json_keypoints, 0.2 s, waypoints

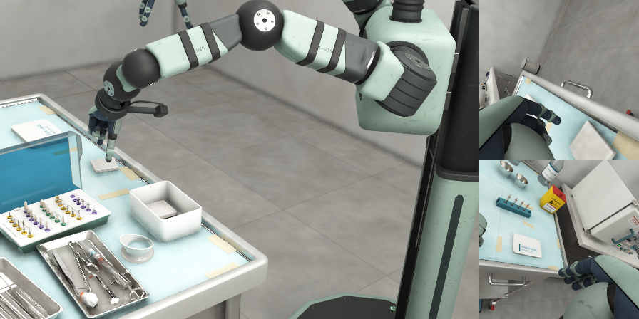R 559 59 1120, 0 0 -100, 100 0 0, 81, tips 13 -10 103, 18 89 104, 3 90 105, -11 90 102. L 647 244 902, 16 8 -98, -50 87 -1, 46, tips 12 1 105, 13 -79 106, 5 -37 63, -8 -34 56. Camera 267 1405 1474, 8 -89 -44, -99 -11 5
{"right": {"points": [559.4, 59.2, 1240.3, 508.8, 58.9, 1120.4, 609.4, 59.0, 1120.2], "thumb": [12.5, -10.3, 103.3], "index": [17.8, 89.0, 104.3], "middle": [3.3, 89.6, 105.3], "ring": [-10.6, 89.9, 102.2]}, "left": {"points": [627.8, 235.0, 1019.9, 630.3, 273.1, 901.5, 663.1, 215.9, 902.1], "thumb": [12.5, 0.7, 104.8], "index": [13.1, -79.1, 105.6], "middle": [5.3, -36.7, 62.7], "ring": [-8.3, -33.8, 55.6]}}

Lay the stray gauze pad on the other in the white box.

{"right": {"points": [559.3, 59.1, 1240.3, 508.9, 59.0, 1120.4, 609.5, 59.1, 1120.3]}, "left": {"points": [628.7, 236.0, 1013.9, 630.9, 274.2, 895.4, 664.0, 216.6, 896.1], "thumb": [12.0, 1.5, 104.9], "index": [13.1, -79.3, 105.6], "middle": [5.2, -36.7, 62.9], "ring": [-8.8, -33.8, 55.2]}}
